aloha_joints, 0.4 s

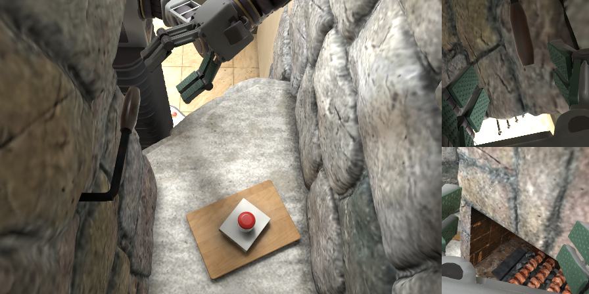R joints 49 67 36 136 -74 84 34, 301 -280 706, 82 57 -10, 56 -82 -8, 112. L joints 110 28 -13 43 -104 110 36, 643 342 793, 48 -75 -45, -9 -56 82, 80. Torso joints 514. Camera 993 412 1245, -43 3 -90, 1 100 3
[1.918, 0.488, -0.219, 0.748, -1.821, 1.916, 0.627, 0.71, 0.852, 1.174, 0.625, 2.377, -1.297, 1.468, 0.589, 1.00, 0.514]

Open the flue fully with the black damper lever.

[1.897, 0.549, -0.257, 0.788, -1.743, 1.931, 0.637, 0.71, 0.850, 1.173, 0.624, 2.376, -1.298, 1.467, 0.588, 1.00, 0.514]
